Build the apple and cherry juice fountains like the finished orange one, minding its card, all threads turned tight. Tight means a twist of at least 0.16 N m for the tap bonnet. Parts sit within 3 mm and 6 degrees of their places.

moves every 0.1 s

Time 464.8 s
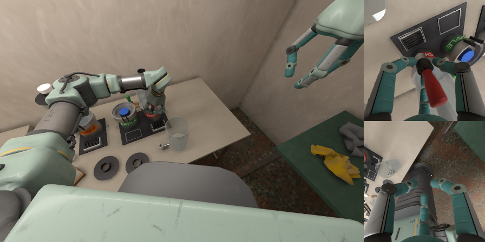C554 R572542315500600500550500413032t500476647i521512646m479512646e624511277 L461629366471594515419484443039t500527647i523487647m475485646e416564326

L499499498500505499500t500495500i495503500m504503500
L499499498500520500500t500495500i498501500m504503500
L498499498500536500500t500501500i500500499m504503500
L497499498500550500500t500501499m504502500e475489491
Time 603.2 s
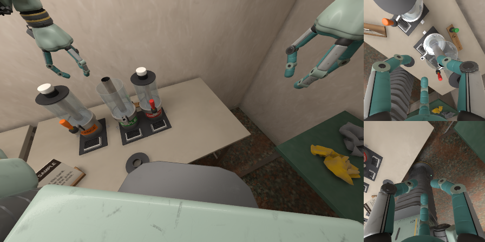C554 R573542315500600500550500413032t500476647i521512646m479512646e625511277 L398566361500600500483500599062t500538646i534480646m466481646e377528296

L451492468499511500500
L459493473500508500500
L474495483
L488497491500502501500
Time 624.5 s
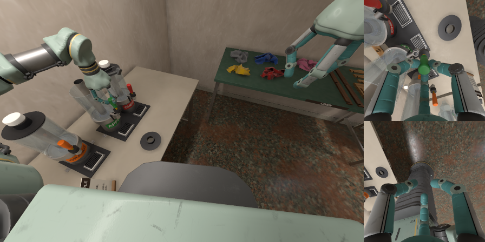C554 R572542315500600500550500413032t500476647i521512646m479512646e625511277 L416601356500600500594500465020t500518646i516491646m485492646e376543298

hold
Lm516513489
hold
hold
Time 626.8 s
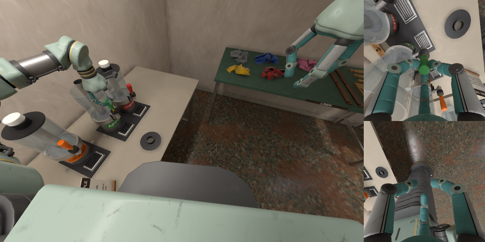C554 R573543315500600500550500413032t500476647i521512646m479512646e625511277 L407609360501600498594499465020t500518646i516491646m485492646e375546298

L500517498
L501515498
L501509498
L501504498
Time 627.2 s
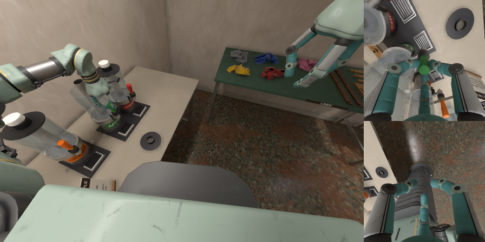C554 R573543315500600500550500413032t500476647i521512646m479512646e625511277 L408614360501600498594499465020t500518646i516491646m485492646e375548298

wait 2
Lt500492497i492506496m509506496
Lt500501500i499500500m501500500
L500499499501500501500t500502500i501499500m499499500
L500499499502500502500t500502500i502499500m498499500
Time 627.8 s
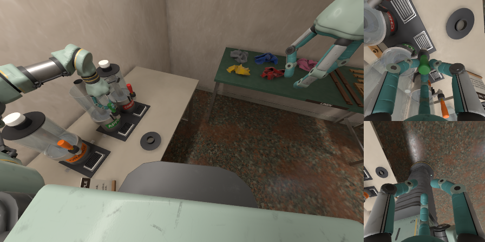C554 R573543315500600500550500413032t500476647i521512646m479512646e625511277 L407614360500600499594499465023t500520647i517490646m484491647e375549298

L501500499504500506500t500503500i503498500m497499500
L502501498505500510500t500508500i507496500m492495500
L503503498506500514500t500515500i514492500m485491500
L504504498506500517500t500513500i512493500
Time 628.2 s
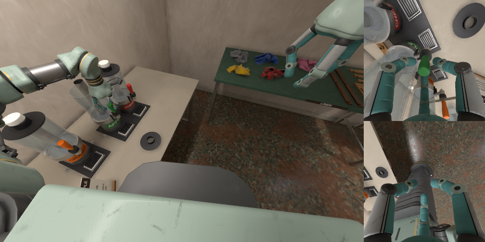C554 R573543315500600500550500413032t500476647i521512646m479512646e625511277 L408615360488599504593513466046t500532647i527485646m473485647e376548298

L504507498507500518500
L504510498506499517500t500503500
L502515498505493512500
L501520499502485507500
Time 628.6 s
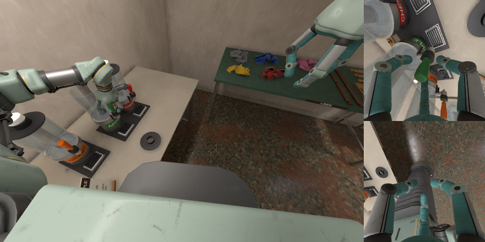C554 R572543315500600500550500413032t500476647i521512646m479512646e625511277 L408619360470595510590531471058t500537647i532482646m468482647e379548302

L501522500501475502500
L500521501500468501500
L500517500500465500500
L500512500500465500500
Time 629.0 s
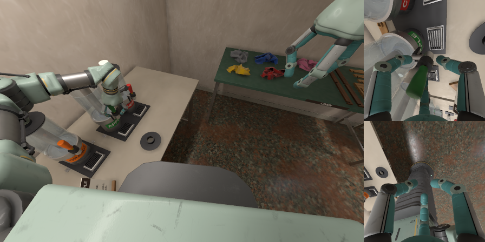C554 R572543315500600500550500413032t500476647i521512646m479512646e625511277 L408626360468595498594532505058t500537647i532482646m468482647e383553307

L501507500500471500500
L501504499500480500500
L500501499500489500500
hold
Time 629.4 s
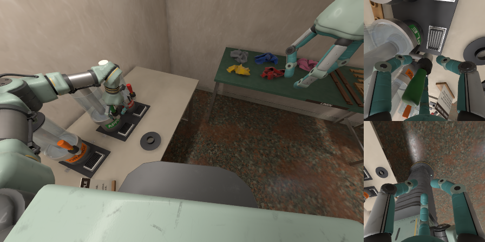C554 R572543315500600500550500413032t500476647i521512646m479512646e625511277 L408628360469595491591532527058t500537647i532482646m468482647e386555309

L500499499
hold
hold
L500499499500497500500t500495500i496502500m505502500
L499499499500495500500
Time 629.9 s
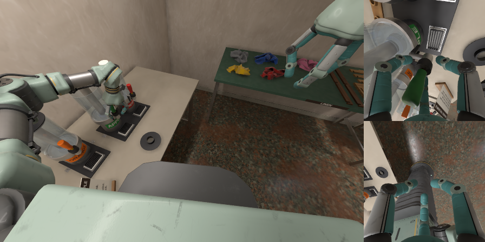C554 R573543315500600500550500413032t500476647i521512646m479512646e625511277 L408628360469595490590532528054t500534647i531482646m470483647e387555309

Lt500495500i496502500m505503500
Lt500495500i496502500m505503500
Lt500495500i496502500m505503500
L500499498501501500500t500495500i496502500m505503500
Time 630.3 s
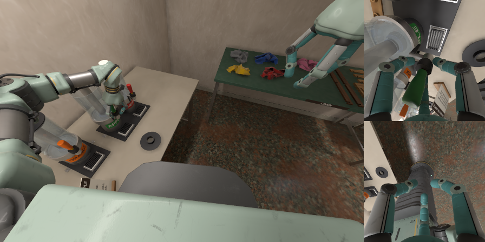C554 R572543315500600500550500413032t500476647i521512646m479512646e625511277 L408628360470595489589532531041t500528647i526485646m476486647e387555310

L500498498501502500500t500495500i496502500m505503500
L500498498500505500500t500495500i496502500m505503500
L500499498500519500500t500499500i496502501m505503500
L500499497500536500500i496502500m501501499
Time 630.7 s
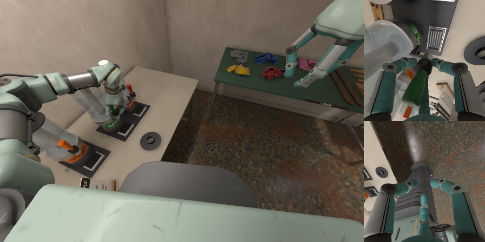C554 R572543315500600500550500413032t500476647i521512646m479512646e625511276 L407629360469595493593532520034t500525647i522487647m479489648e386555309

L499499496500550500500i496503500m501500499
L499499496500556500500t500497499i499502499m504501498
L499499496500558500500t500492498i494505497m510504497
L499499496500559500500t500489496i489507495m514507495
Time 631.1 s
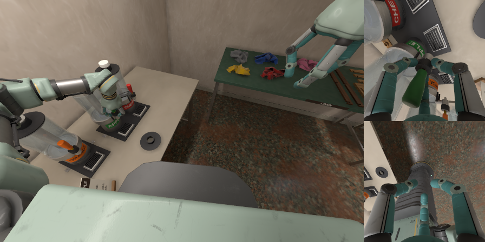C554 R572543315500600500550500413032t500476647i521512646m479512646e625511277 L407629360471595514586532460032t500524647i520488647m480489647e379553303

L498499496501559500500t500488495i487507494m515508493
L498499497501556500500t500490496i488507495m513507494
L499498498501540500500t500489496i488507494m514508494
Lt500488495i486509493m515509492
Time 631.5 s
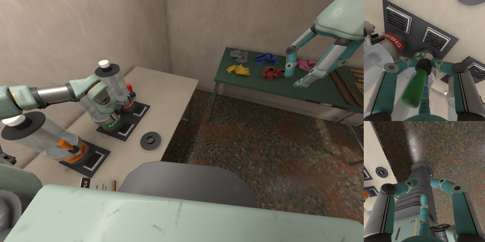C554 R573543315500600500550500413032t500476647i521512646m479512646e625511277 L407629360484595528549533419030t500524647i520488647m481489647e372552293

L500498499500507500500t500490496i488507494m513507494
hold
hold
hold
L501498499500499500500t500495498i494503497m506504497
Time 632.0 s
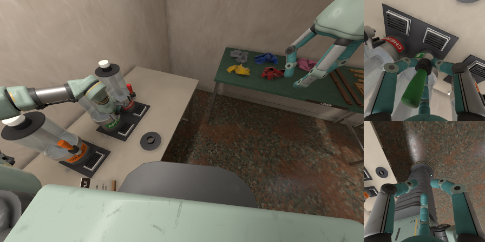C554 R573543315500600500550500413032t500476647i521512646m479512646e625511277 L407629360484595528547532418030t500524647i520488646m481489647e371552292

L501498499500495500500t500499500i500500501m501500500
L501498499500480500500t500501500i501499500m499499500
L502498500500463501500t500503500i502499500m498499500
L503498501500449501500t500504499i503498499m497499499
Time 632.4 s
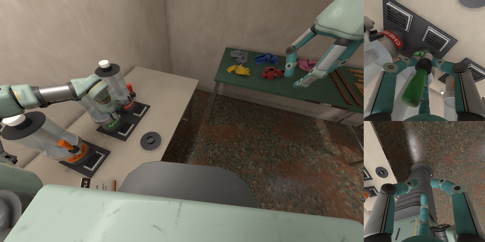C554 R573543315500600500550500413032t500476647i521512646m479512646e625511277 L407629360480595525561532428035t500526647i523487647m480488647e374552295

L503498502500443501500t500504500i503498500m494497500
L502498502500441500500
L501499501500441500500t500501500m497498500
L501499501500441500500
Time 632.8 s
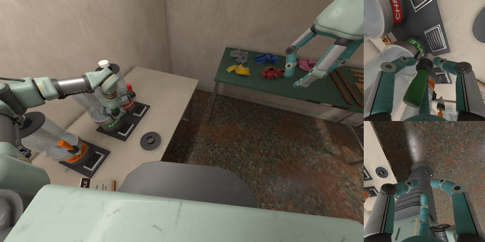C554 R572543315500600500550500413032t500476647i521512646m479512646e625511277 L407628360469595506593532482043t500530647i525485647m474486647e381554305

L500499500500444501500
L500498500500460501500
hold
hold
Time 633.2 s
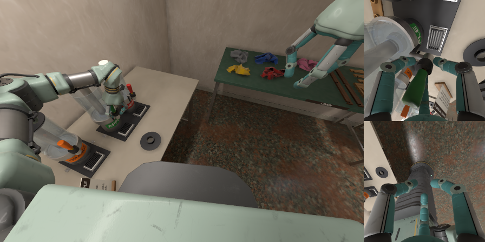C554 R572543315500600500550500413032t500476647i521512646m479512646e625511276 L407629360469594489589533531043t500530646i525485647m474485647e387555309

hold
hold
L500499499501501500500t500495500i495503500m505502500
L500499499
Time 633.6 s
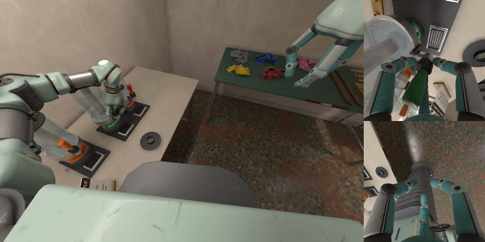C554 R572543315500600500550500413032t500476647i521512646m479512646e625511277 L407629360469594489589533531041t500528646i525486647m475486647e387555310

Lt500495500i495503500m504503500
L500498498500501500500t500501500i495503500m504503500
L500498498500502500500t500501500i499501499m504503500
L500498498500505500500t500496499i495503498m503502499
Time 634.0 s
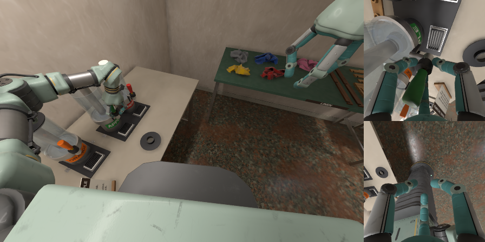C554 R573543315500600500550500413032t500476647i521512646m479512646e625511277 L407628360469595490590533530034t500527647i521488647m479488647e386555309

L500499498501519500500t500490497i489506495m509505495
L500499497501536500500t500486495i483510492m515508492
L500499496500550500500t500486495i482510491m517509492
L500499495500556500500t500491497i489508494m512505495
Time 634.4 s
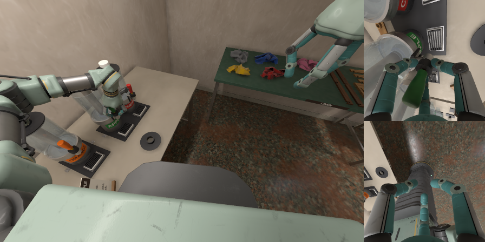C554 R572543315500600500550500413032t500476647i521512646m479512646e625511276 L407629360468595504594532491030t500524646i519488647m480489646e383554306

L500499495500558500500
L499499496500559500500
L499499496500559501500
L498498497500556501500
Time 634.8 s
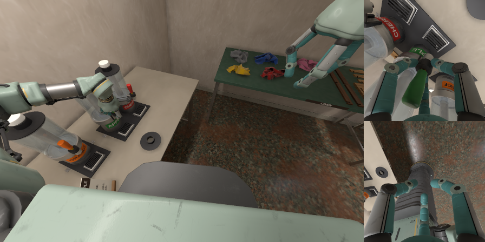C554 R573543315500600500550500413032t500476647i521512646m479512646e625511277 L407629360477595523567533433031t500524646i519488647m480489646e375552298

L499498498501540501500i488509494m513506495
Li489508494m512505495
hold
L501499499500501500500
